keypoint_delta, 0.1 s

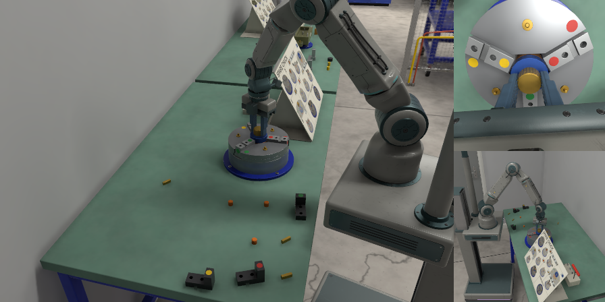R 82 713 1213, 0 100 0, 73 0 -69, 32. Base. Camera 1679, -2 55 84, 100 4 0

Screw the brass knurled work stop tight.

R500499499530500485468500518 B500500500
